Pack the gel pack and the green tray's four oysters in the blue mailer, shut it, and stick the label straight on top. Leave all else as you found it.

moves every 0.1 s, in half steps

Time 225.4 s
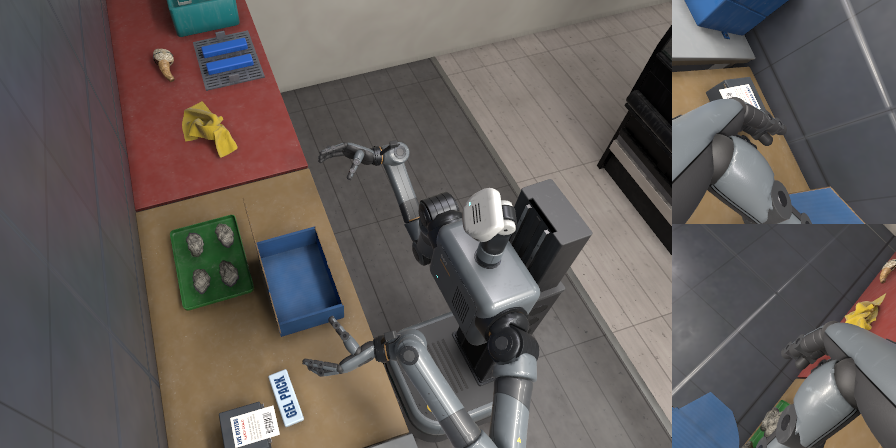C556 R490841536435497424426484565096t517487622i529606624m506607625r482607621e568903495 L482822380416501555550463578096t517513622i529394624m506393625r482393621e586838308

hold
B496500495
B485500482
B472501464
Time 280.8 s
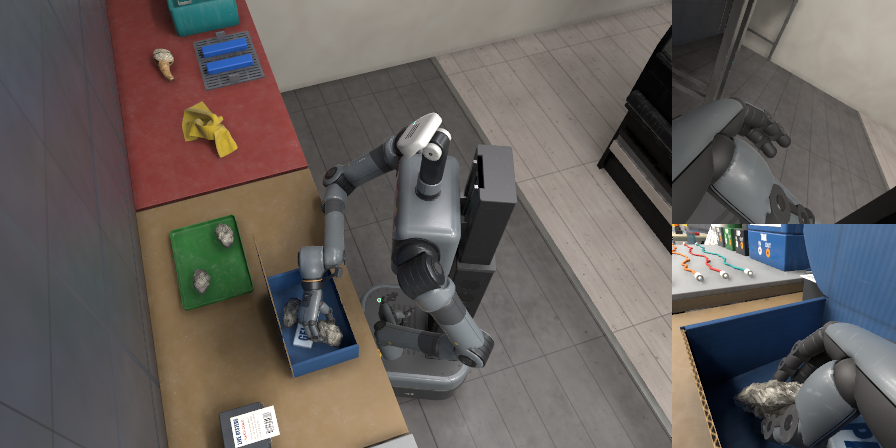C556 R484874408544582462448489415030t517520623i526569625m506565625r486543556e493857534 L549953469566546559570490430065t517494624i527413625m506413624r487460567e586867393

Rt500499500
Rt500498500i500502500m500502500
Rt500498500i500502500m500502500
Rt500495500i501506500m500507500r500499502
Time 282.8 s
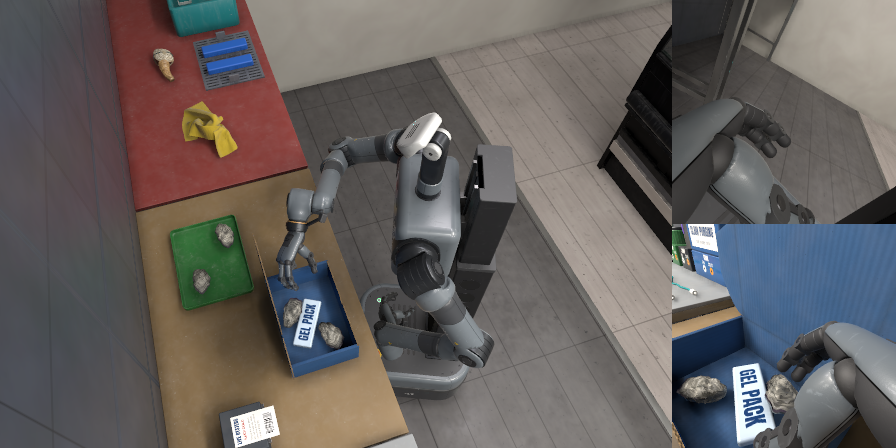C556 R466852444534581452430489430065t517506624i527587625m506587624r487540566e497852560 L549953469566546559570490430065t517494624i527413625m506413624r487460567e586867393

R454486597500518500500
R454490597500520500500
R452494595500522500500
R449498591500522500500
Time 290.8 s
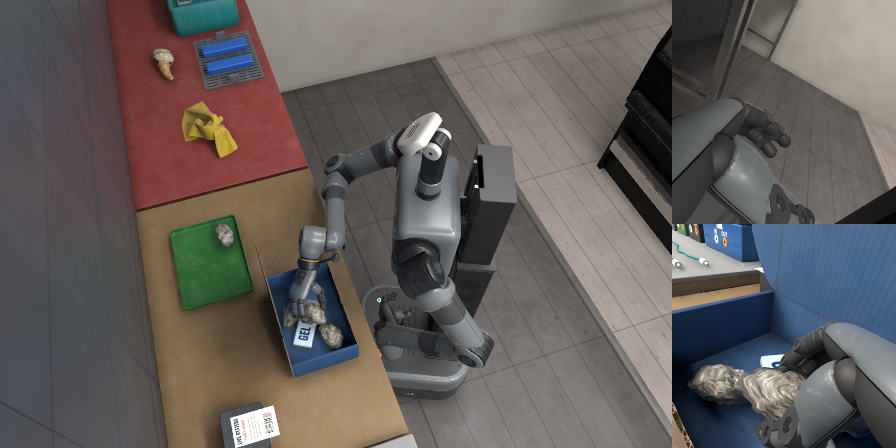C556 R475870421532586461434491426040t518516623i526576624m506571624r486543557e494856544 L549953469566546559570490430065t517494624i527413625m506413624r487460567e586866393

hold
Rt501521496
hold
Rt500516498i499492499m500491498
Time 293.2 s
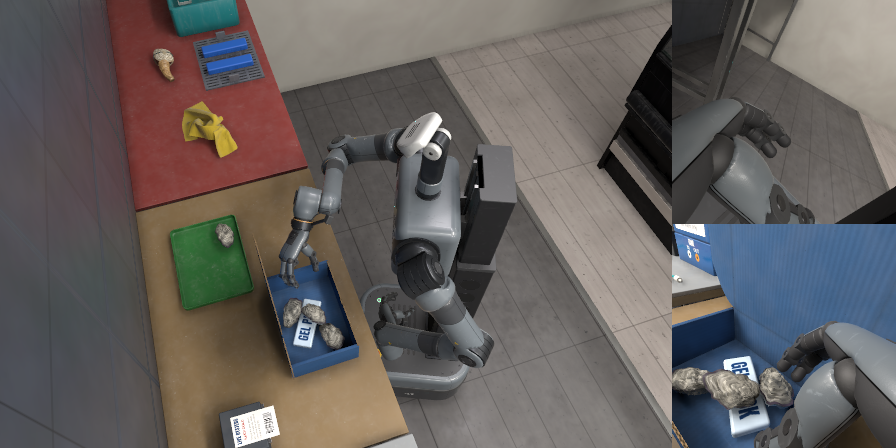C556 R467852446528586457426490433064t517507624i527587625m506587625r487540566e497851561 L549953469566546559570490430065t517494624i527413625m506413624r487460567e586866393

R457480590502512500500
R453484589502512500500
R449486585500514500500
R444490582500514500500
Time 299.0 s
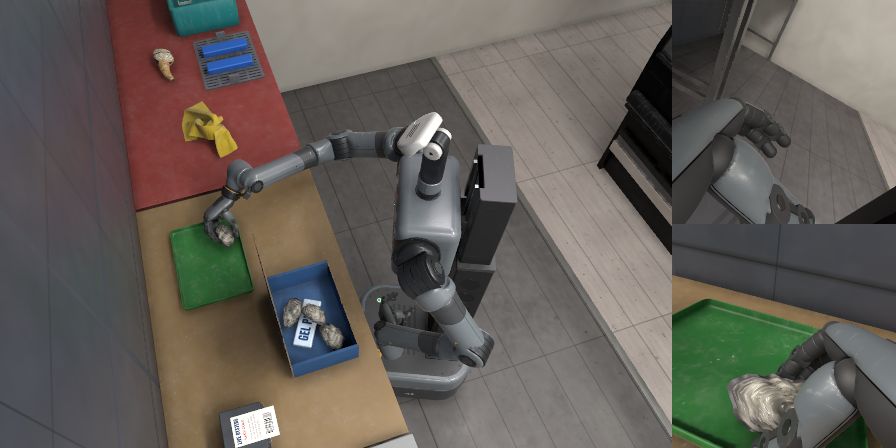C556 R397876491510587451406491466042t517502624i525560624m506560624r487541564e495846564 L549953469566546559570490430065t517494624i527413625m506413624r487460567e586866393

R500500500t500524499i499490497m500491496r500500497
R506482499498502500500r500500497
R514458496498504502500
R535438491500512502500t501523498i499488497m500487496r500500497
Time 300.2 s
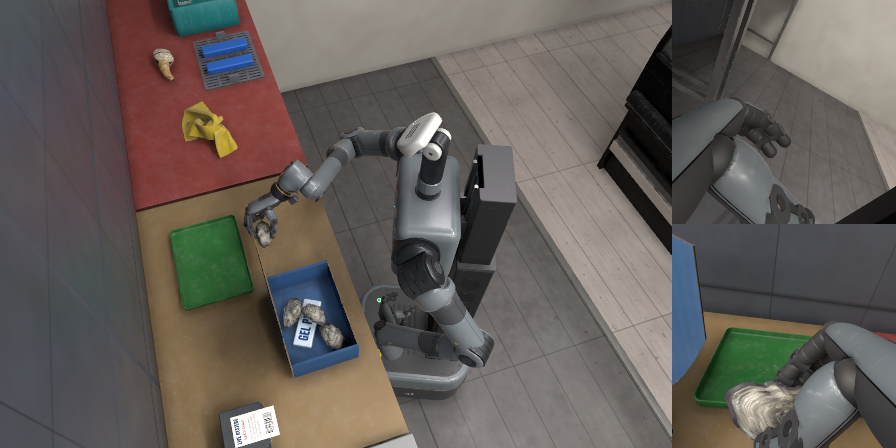C556 R434852478489586451401487500034t517505624i524556625m506557625r486542556e507854572 L549953469566546559570490430065t517494624i527413625m506413624r487460567e586867393

R585490440500514500500
R577494429500512498500
R570498420500508498500
R561502415500506498500e462506428
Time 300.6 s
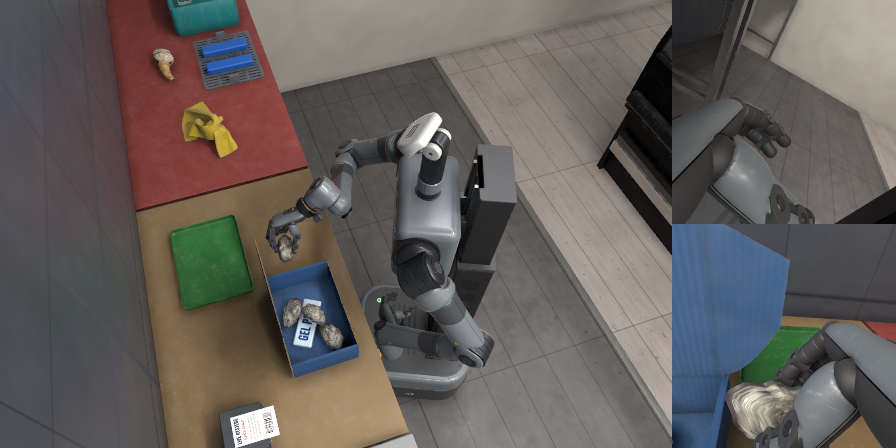C556 R451850463484586451401487510034t517505624i524556625m506557625r486542556e503858560 L549953469566546559570490430065t517494624i527413625m506413624r487460567e586867393

R553506412500504498500e464500422
R546508407500502498500e469500415
R540510404498502498500e474500411
R534512403498504498500e469484415
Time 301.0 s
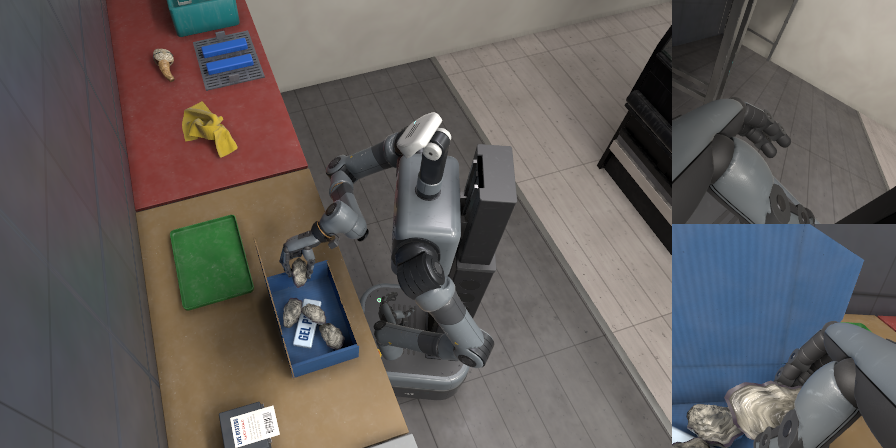C556 R462851443483586451402488513034t517505624i524556625m506557625r486542556e495858542 L549953469566546559570490430065t517494624i527413625m506413624r487460567e586867393

R529514401500504498500e456454423
R521516400500504498500e459446421
R515520401500504498500e483466414
R511528402500504498500e499480413
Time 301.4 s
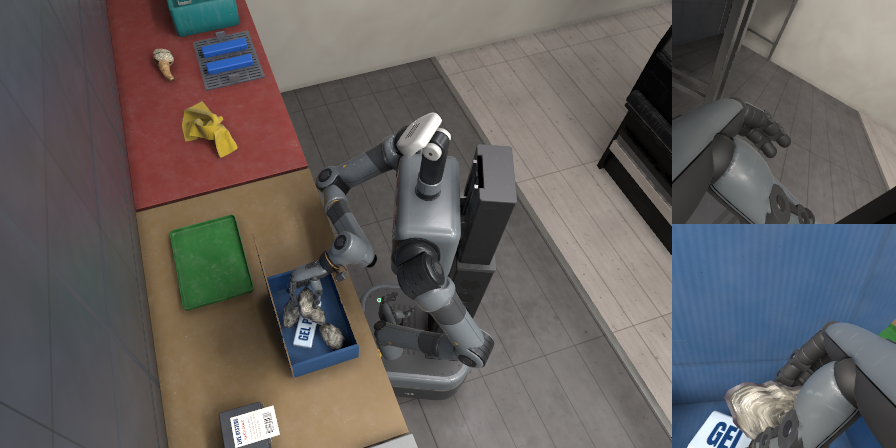C556 R467855421482586452402489517034t517505624i524556625m506557625r486542556e488850524 L549953469566546559570490430065t517494624i527413625m506413624r487460567e586866393

R508534408500504498500e494466424
R504546427500504498500e489456445
R501552449e487456463
R501548474e488466483
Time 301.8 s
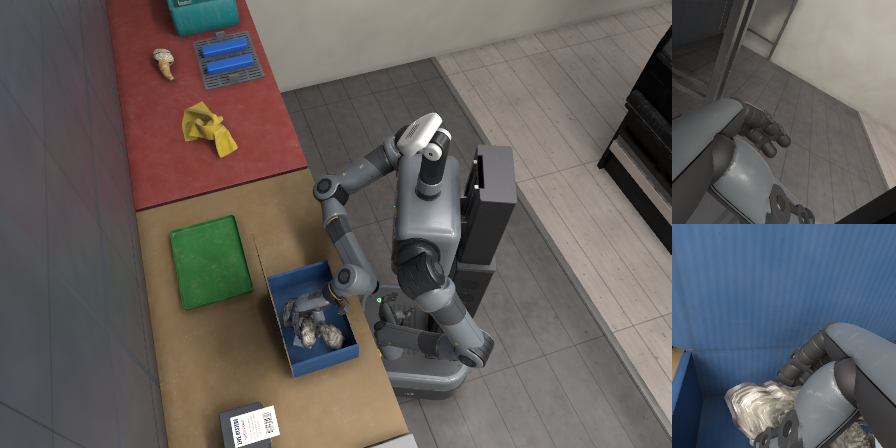C556 R468865404482586453402490520034t517505624i524556625m506557625r486542556e486841510 L549953469566546559570490430065t517494624i527413625m506413624r487460567e586866393

R499536492498500498500e489476495
R498518500e494486501
hold
R500504500
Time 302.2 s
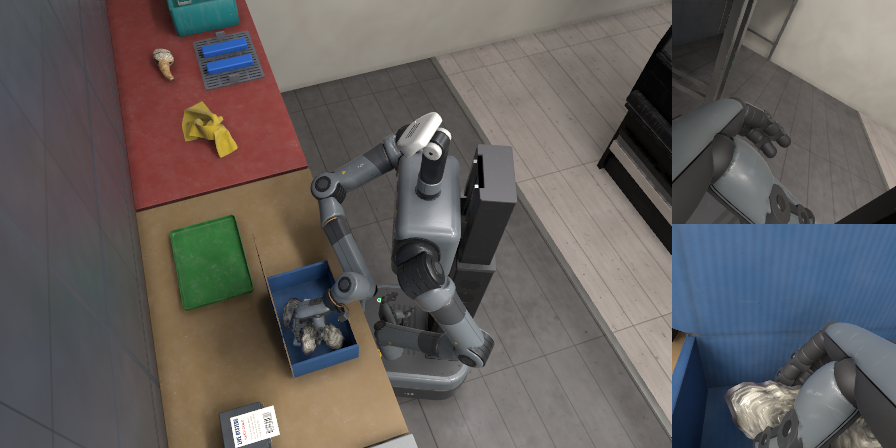C556 R468870403482586452402491520034t517505624i524556625m506557625r486542556e485838510 L549953469566546559570490430065t517494624i527413625m506413624r487460567e586866393

hold
Rt501519499i499493497m500491496
Rt500506500i500497499m500497499
Rt500499500i500501500m500501500
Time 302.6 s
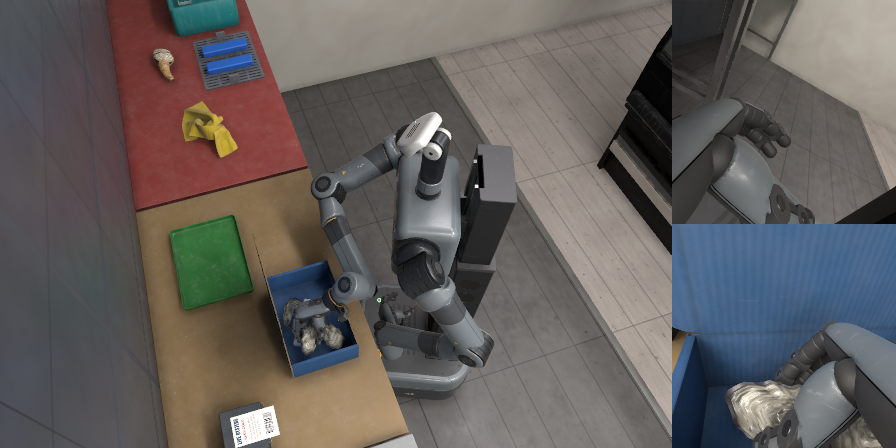C556 R468870403482586452402491520035t518505623i524556625m506557625r486542556e485838510 L549953469566546559570490430065t517494624i527413625m506413624r487460567e586866393

Rt500499500i500501500
Rt500499500i500502500m500502500
Rt499498500i500502500m500503500
Rt499497500i501507500m500507500r500499502
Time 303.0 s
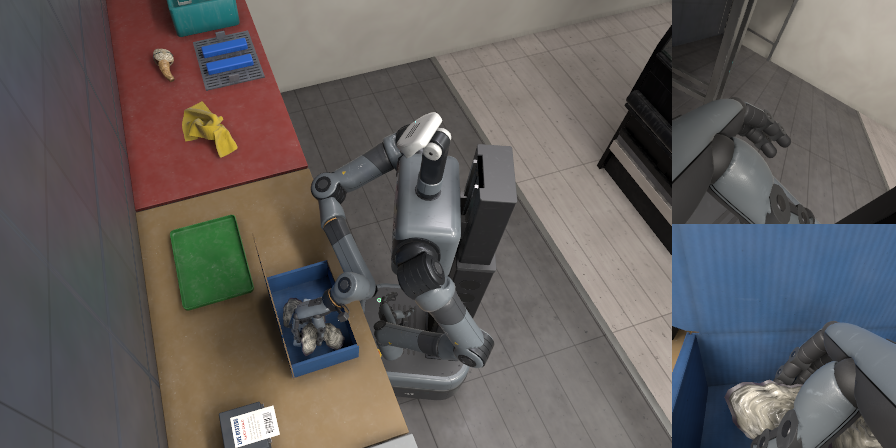C556 R468870403482586452402491520040t518502623i525559625m506559625r486542556e485838510 L549953469566546559570490430065t517494624i527413625m506413624r487460567e586866393

Rt499494500i502516500m500517500r500499505
Rt500493500i502520500m500520500r500499505
Rt500495500i502522500m500521500r500499506
Rt499500500m500513499r500499505
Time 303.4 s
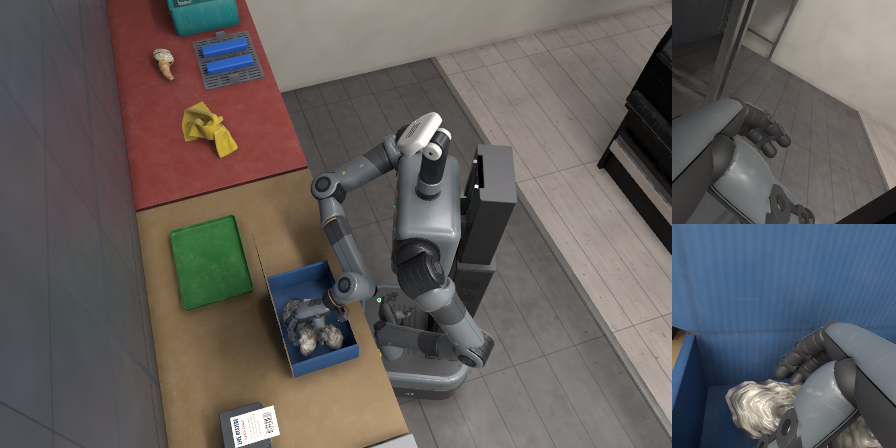C556 R468870403482586452402491520069t517495623i527580625m506581625r487541562e485838510 L549953469566546559570490430065t517494624i527413625m506413624r487460567e586866393

Rt500504500r500499504
Rt500505500
Rt500505500r500500501
Rt500504500
Rt500504500
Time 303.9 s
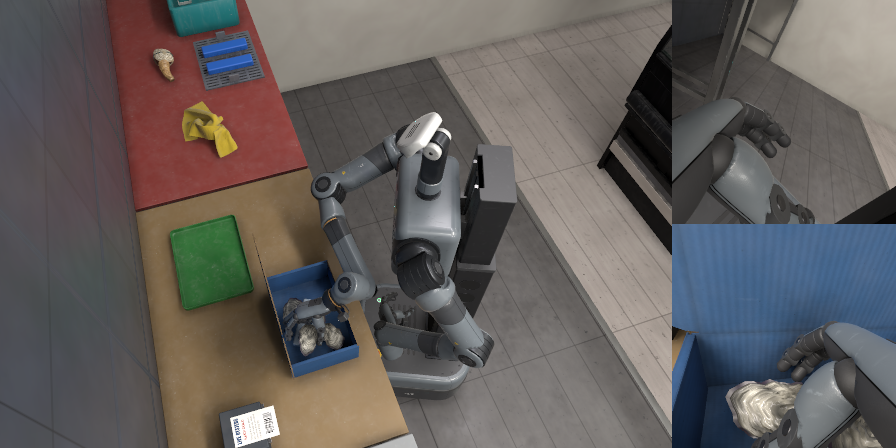C556 R468870403482586452402491520069t517501623i527587625m506587624r487540566e485838510 L549953469566546559570490430065t517494624i527413625m506413624r487460567e586866393

Rt500504500
hold
hold
Rt500501500
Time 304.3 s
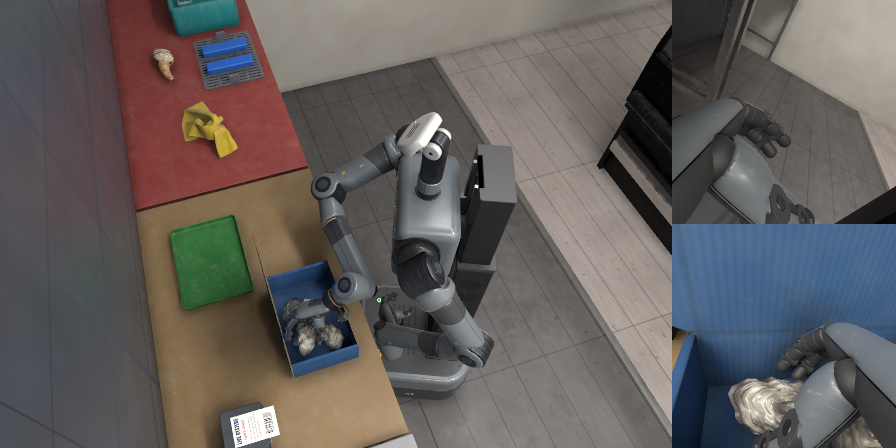C556 R468870403482586452402491520067t517504623i527587625m506587624r487540566e485838510 L549953469566546559570490430065t517494624i527413625m506413624r487460567e586866393

R500496502
R501474504e486468500
R501446508502500502500e474434501
R503422522t500502500e473426512
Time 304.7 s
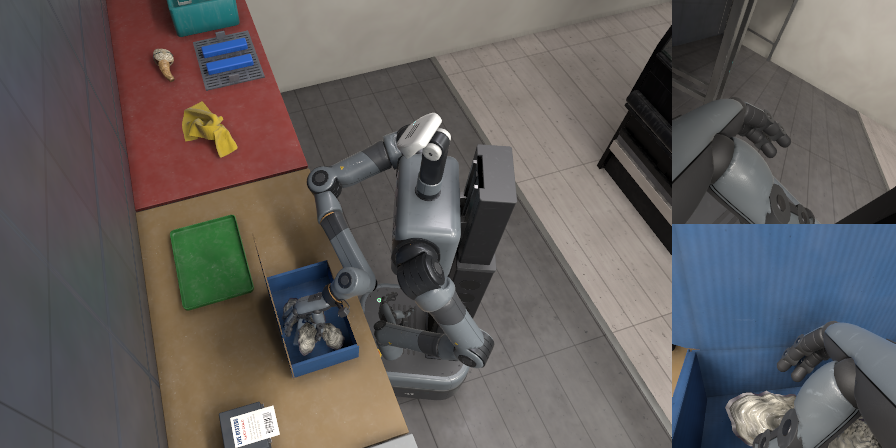C556 R468862404482586453402490520066t517504623i527587625m506587624r487540566e482831510 L549953469566546559570490430065t517494624i527413625m506413624r487460567e586867393

R505408536504500501500e479444523
R507406550504498503500e482456533
R506408558506496503500e480436545
R502412562506496503500e481408553
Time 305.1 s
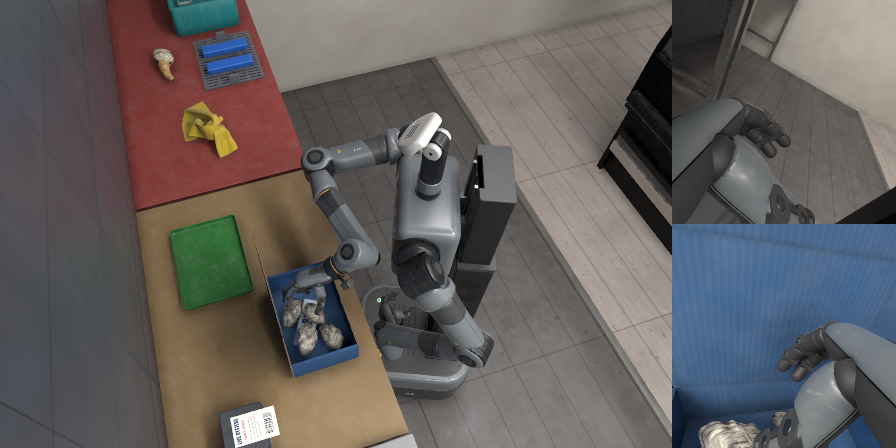C556 R469842416481588456402487517065t517506623i527587625m506587624r487540566e478818518 L549953469566546559570490430065t517494624i527413625m506413624r487460567e586867393

R499414569506496503500e488420560 Le500500500
R491420572508494503500e495450567
R480424575509494505500
R470430579509492505500
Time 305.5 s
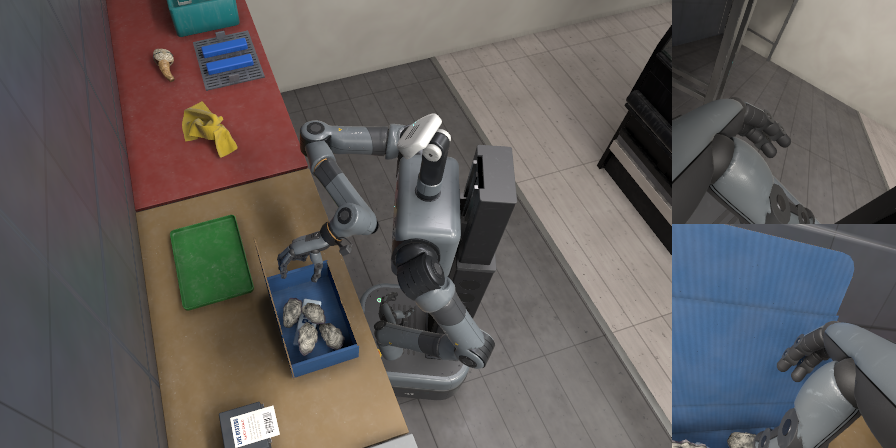C556 R466825432479589460402483513065t517506623i527587625m506587624r487540566e476805532 L549953469566546559570490430065t517494624i527413625m506413624r487460567e586867393

R462434580509490505500
R454442581509490505500
R448446579511490505500e521482582
R439454575513490504500
